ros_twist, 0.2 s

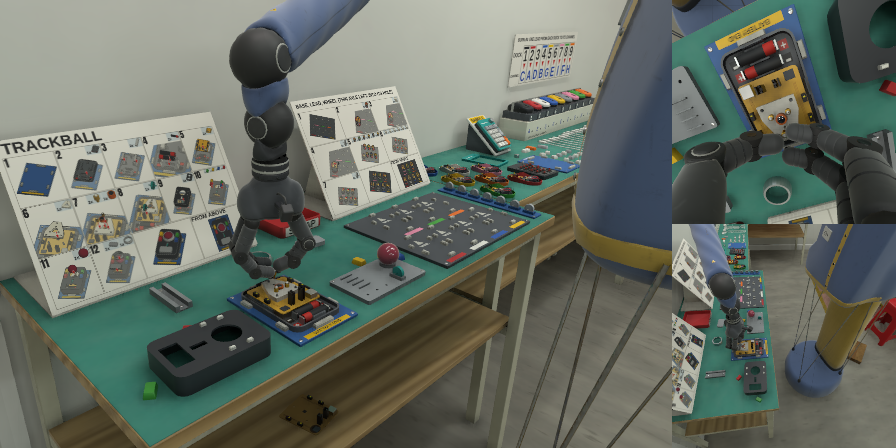R 630 16 43, 2 -4 -100, 68 73 -2, 0, tips 0 -12 159, 15 11 161, -15 9 159. Camera 165 733 483, 40 -83 -38, -90 -44 3

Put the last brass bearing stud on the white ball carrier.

twist: {linear: {x: 0.003, y: 0.001, z: -0.024}, angular: {x: 0.01, y: 0.00, z: -0.01}}
gripper: {position: 0.000}
thumb: {thumb_x: 0.000, thumb_y: 0.000, thumb_z: 0.000}
index: {index_x: 0.000, index_y: 0.000, index_z: 0.000}
middle: {middle_x: 0.000, middle_y: 0.000, middle_z: 0.000}
